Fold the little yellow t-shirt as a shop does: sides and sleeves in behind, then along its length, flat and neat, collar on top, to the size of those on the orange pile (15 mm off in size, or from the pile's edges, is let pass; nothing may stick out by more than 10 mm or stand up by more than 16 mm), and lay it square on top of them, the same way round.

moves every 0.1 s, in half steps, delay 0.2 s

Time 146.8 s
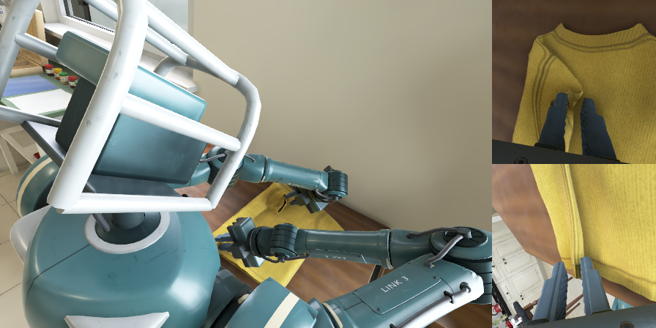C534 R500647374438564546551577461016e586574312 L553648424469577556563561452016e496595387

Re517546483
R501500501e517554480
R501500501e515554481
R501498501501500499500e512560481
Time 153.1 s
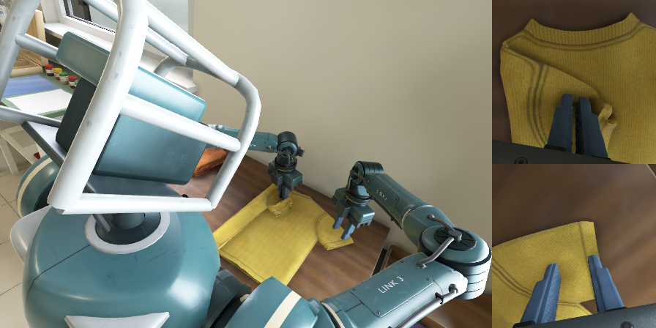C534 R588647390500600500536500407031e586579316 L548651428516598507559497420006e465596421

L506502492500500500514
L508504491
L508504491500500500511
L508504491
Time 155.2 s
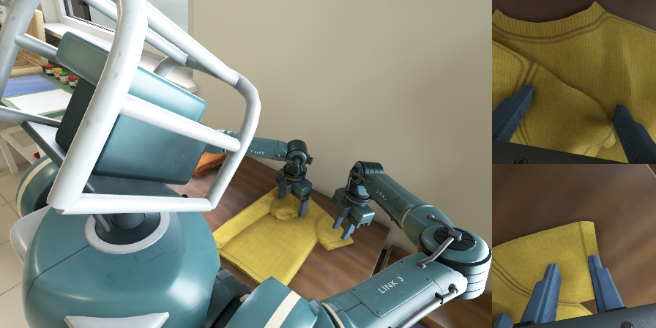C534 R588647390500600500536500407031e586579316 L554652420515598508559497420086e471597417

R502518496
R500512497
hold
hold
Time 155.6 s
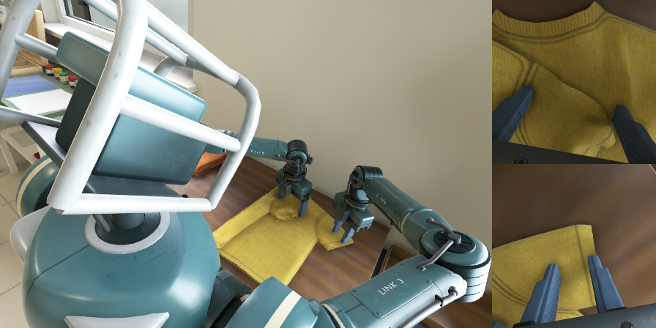C534 R588650389500600500536500407031e586580316 L554652420516598508559497420086e471597417

hold
R500502500
R500504500
R500506500
R500508500
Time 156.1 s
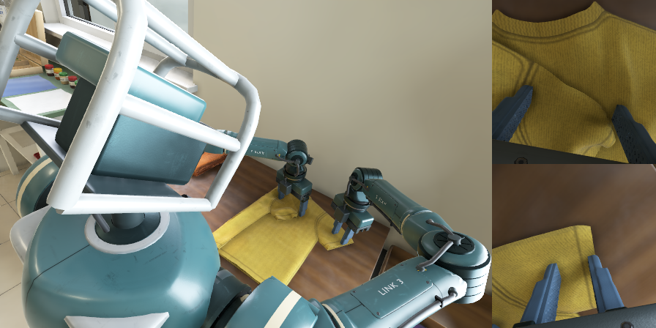C534 R588651389500600500536500407031e586581316 L554652420516598508559497419086e471597417

R500508500
R500508500500500500497
R500508500
hold
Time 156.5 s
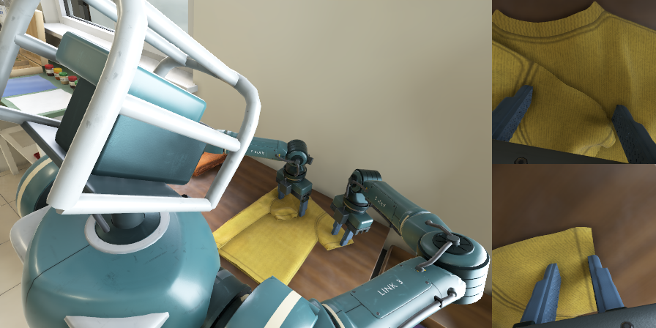C534 R588652389500600500536500407028e586581316 L554652420516598508559497419086e471597417

hold
R500508500
hold
R500508500500500500503
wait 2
R501508499500500500497
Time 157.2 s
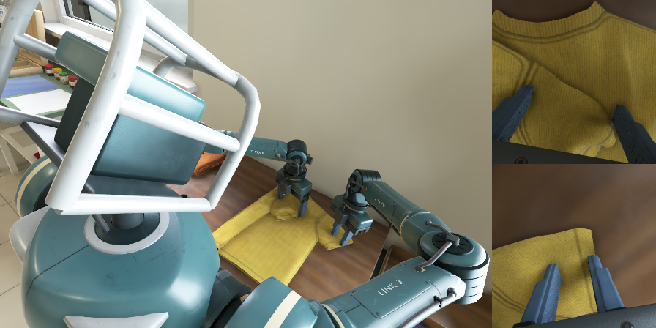C534 R588652389500600500536500407031e586581316 L554652420516598508559497419086e471597417

hold
hold
hold
L501500501497500497500
L498500504493500493500
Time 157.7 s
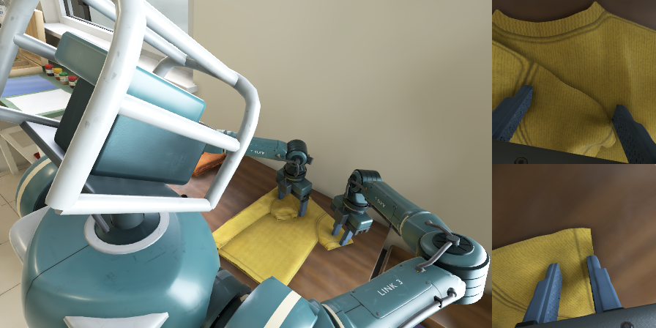C534 R588652389500600500536500407028e586581316 L554652420516598508559497419086e471597417

R500508500500500503503 L495498507491500490500
L495500510489500488500
L495504510492500491500
R501508499500500500497 L492506509
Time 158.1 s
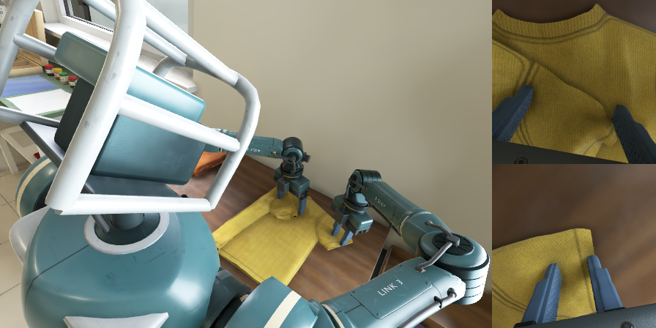C534 R588652389499600500536500407031e586581316 L553651420522598503559489420086e467598420

L492508509
L492508509
L492506512
L492506512
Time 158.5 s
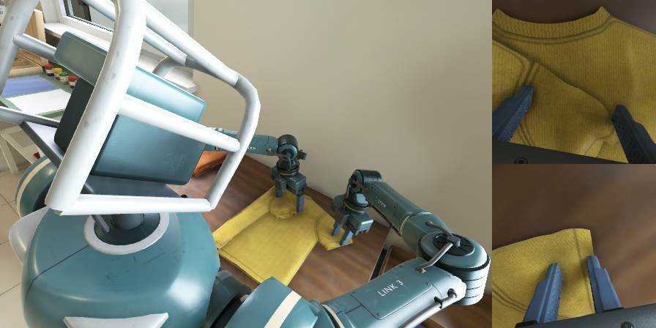C534 R588652389500600500536500407028e586581316 L552651422524597502558487420086e464598421

L492506509
R500508500500500500503 L495508507
L497508505
R501508499500500500497
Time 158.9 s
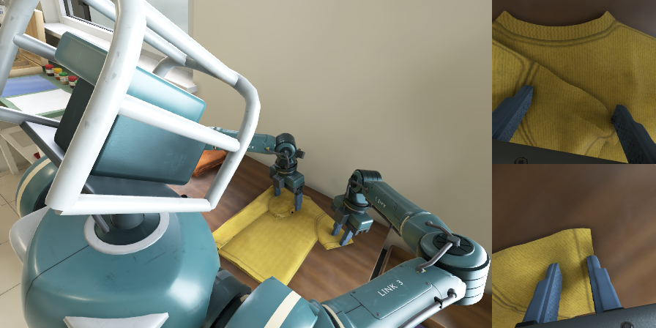C534 R588652389500600500536500407031e586581316 L551651423524597501558487420086e463598421

hold
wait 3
L497506505
R500508500499500501503 L494506508
L493504507
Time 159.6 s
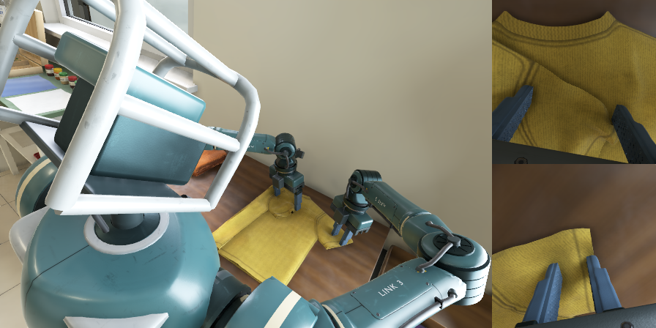C534 R588652389500600500536500407028e586581316 L551651423524597501558487420086e463598422

L494500505
R501508499500500500497 L498494507
L501482507
R501508499500500500490 L501464504
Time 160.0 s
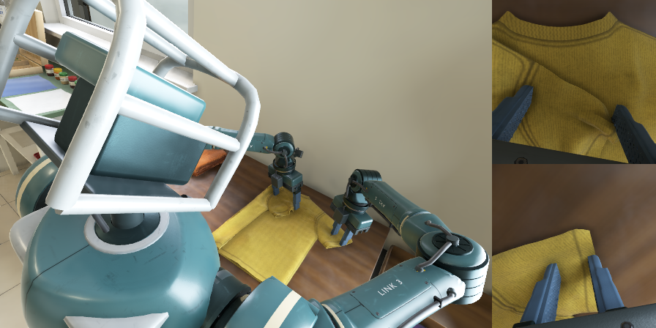C534 R588652389499600500536500407031e586581316 L550651424524597501558487420086e462598422

L501452501500500500495
R500508500500500500509 L496458498500498500496
L492470494500496503492
L487476488498496504500
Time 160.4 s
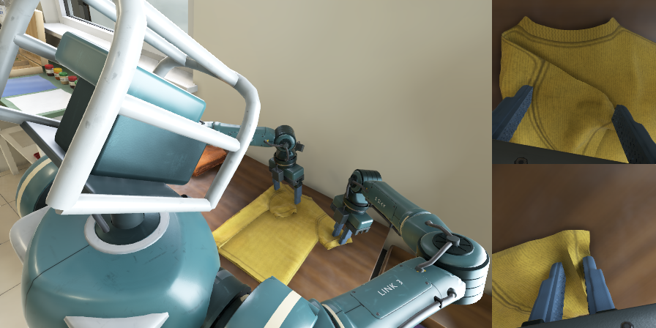C534 R588652389500600500536500407020e586581316 L550643425524597501559487420082e462594422

R501508499 L486474481498496504490
L483474472498496504500
L484474464500494506493
L481476452500494506500
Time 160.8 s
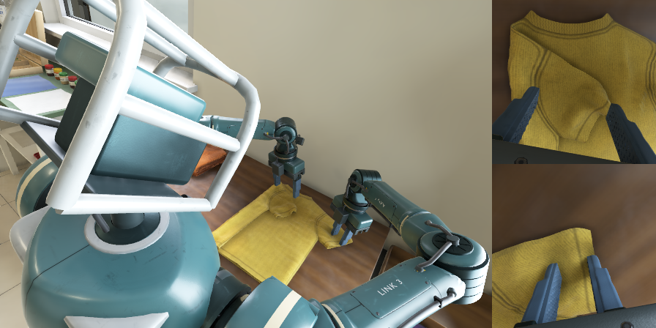C534 R588652389500600500536500407029e586581316 L547638422521598501561488422072e461591423

L479478441500494506493
L478480431498494507500
L478484421497492505492
L478490412497492505500
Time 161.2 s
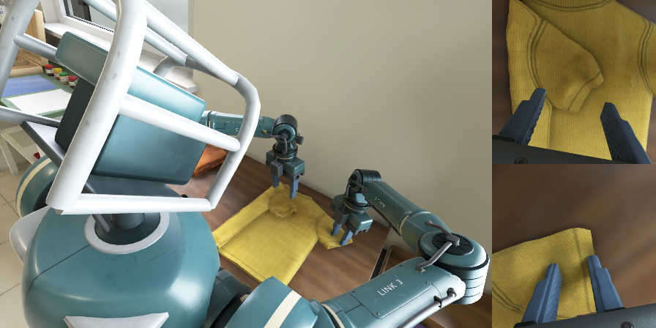C534 R588652389500600500536500407029e586581316 L542632411518598502565490425058e460588423

L477494405498492507492
L480498400498494507500
L482504398498494507493
L483510400498492507500
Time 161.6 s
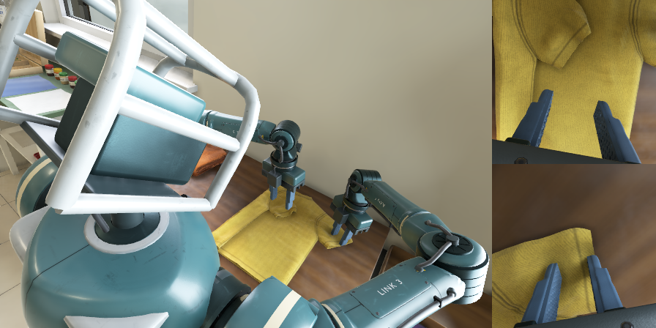C534 R588652389500600500536500407029e586581316 L538630393513599502570492429042e463586421

L484516401498492507495
L488522406498492507500
L492526413498492507500
L496528423497494505500
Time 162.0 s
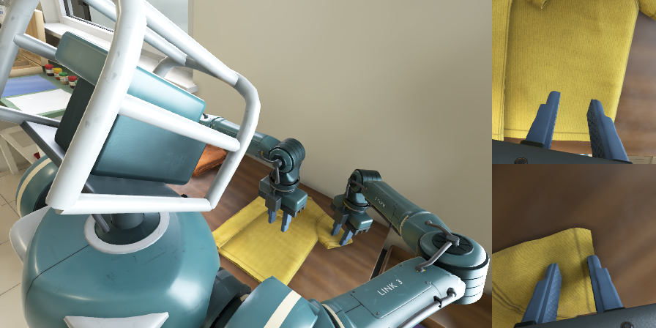C534 R588652389500600500536500407029e586581316 L534632372509600502574495433030e472585416

L495530432497494505500
L500532443498494504500
L503532452500494506500
L505532463498494504500
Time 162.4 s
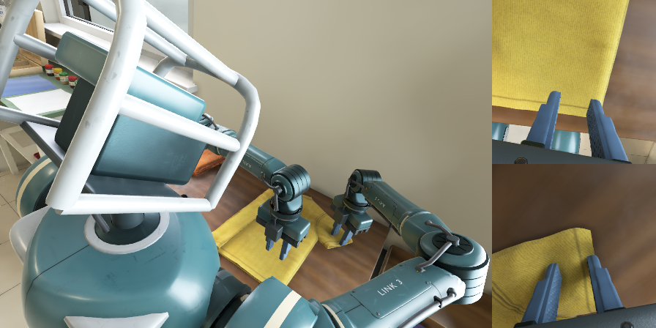C534 R588652389500600500536500407029e586581316 L532638356504600501577497437030e480588409

L506532473498496504500
L508530482498496504500
L506526486
L505516493499498501500
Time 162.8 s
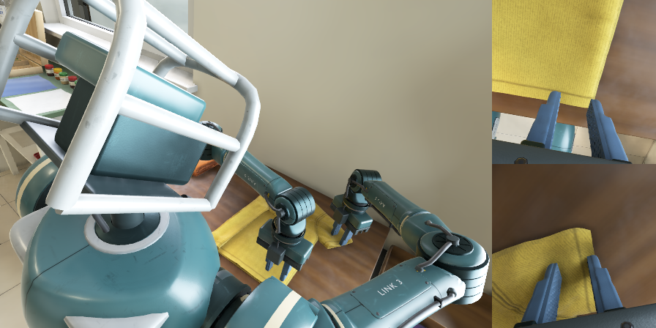C534 R588652389500600500536500407029e586581316 L533645349501600500580499439030e484591405

hold
hold
L500500500
hold
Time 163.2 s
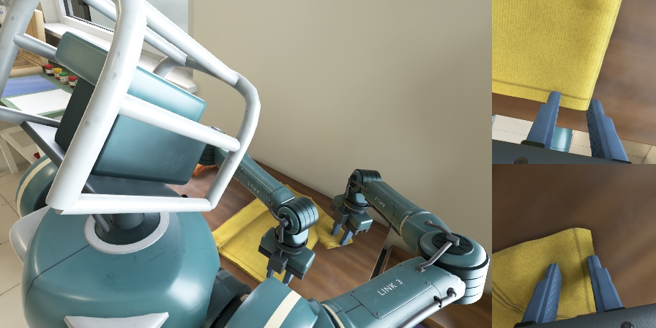C534 R588652389500600500536500407029e586581316 L534648347500600500580500440030e485592404

L501508501
L501516501
L501522501503500500500
L501520501
L500512500
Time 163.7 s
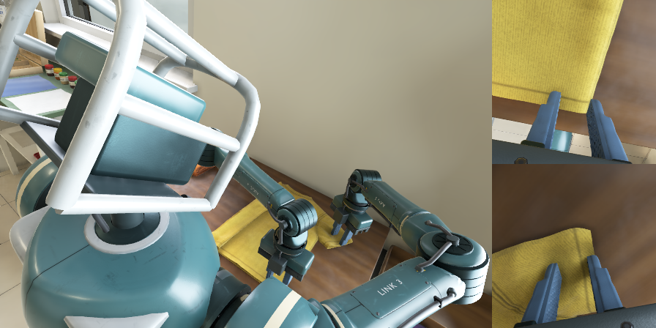C534 R588652389500600500536500407029e586581316 L534650348500600500580500440030e485593404

hold
L500502500
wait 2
L500502500
L500504500
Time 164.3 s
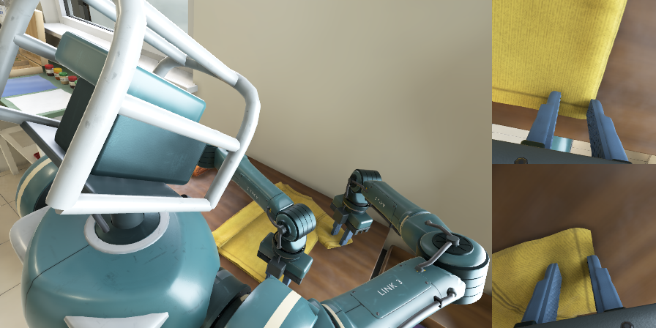C534 R588652389500600500536500407029e586581316 L534652348500600501580501440030e485594404

L501506501
L501508501
hold
L500506500
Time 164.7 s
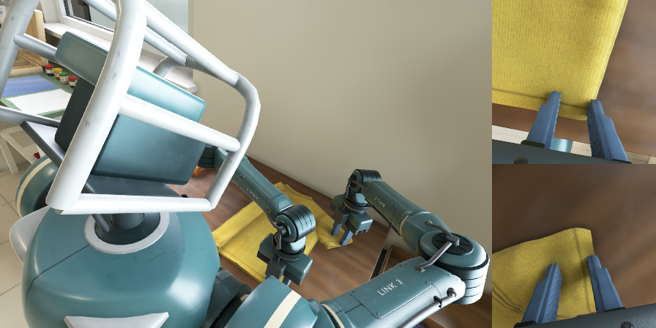C534 R588652389500600500536500407029e586581316 L534653348500600501580501440030e485594404

L500506500
L500508500
hold
hold
hold
L501506501
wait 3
R501508499500500500492 L500506500500500500492
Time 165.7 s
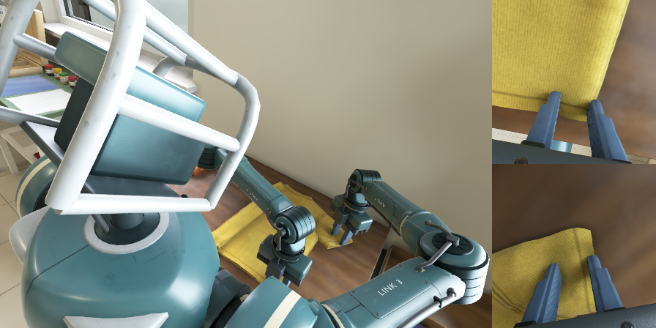C534 R588652389500600500536500407029e586581316 L534654348500600501580501440030e485595404

R500508503 L497504503
R498508504499500501490 L496506504499500499493
R497508505 L496506504
R497508505500500500496 L496506504500500500496
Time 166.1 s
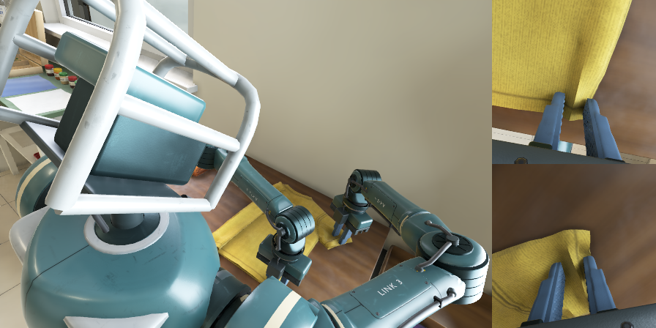C534 R588652390500600500536500407016e586581317 L533653348500600501580500440017e485595404

R498508507 L494506505
R498508507500500500496 L494506505500500500496
R498506507 L494506505
R497508505501500501497 L497506505500500500497
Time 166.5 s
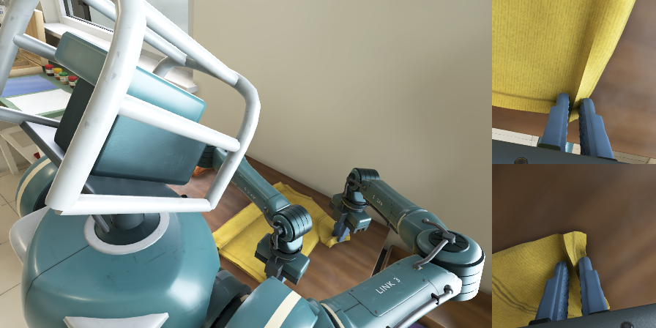C534 R588652391500600500536500407008e586582318 L532653349500600501580500440008e484595405

R497508505 L497506505
L496506504
R500508503499500501500
hold
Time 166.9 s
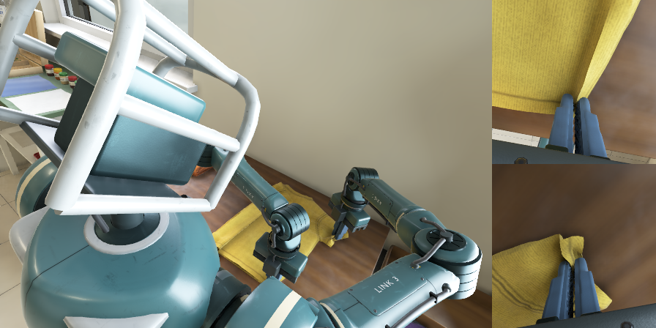C534 R587652392500600500536500407004e585582318 L532653349501600500580500440005e483595406

R499508501500500500508 L500506503500500503508
hold
L499506501500500500500
hold
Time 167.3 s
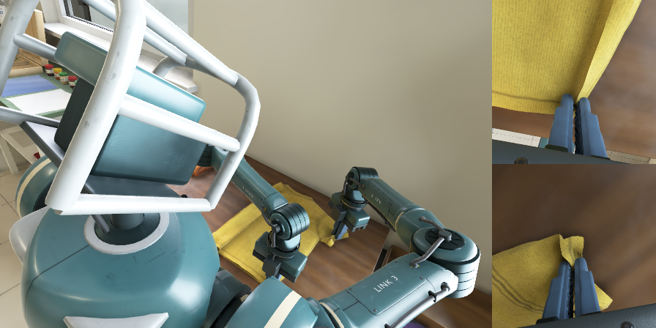C534 R587652392500600500536500407004e585582319 L532653349500600500580500440005e483595406

hold
hold
R499498501499496496500 L500502503497502500500
R499488501499490490500 L500498503495502497500
R498478504499488484500 L499494501495500494500
